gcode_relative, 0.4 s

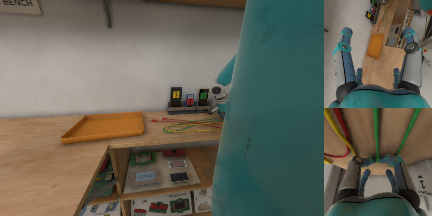R 103 -760 17, -40 -38 -83, 4 -92 40, 38, tips 0 -14 122, 14 0 122, 0 37 123, -37 0 123. L 343 41 443, 6 -83 -55, -100 -2 -9, 126, tips 0 73 123, 73 0 123, 0 -73 123, -73 0 123. Base. Head -57 20. Camera 127 -78 281, 51 -79 -34, -84 -54 0

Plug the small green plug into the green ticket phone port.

T1 G91 G1 X0.0 Y0.0 Z0.0 A0.0 B0.0 C0.0 S27.1
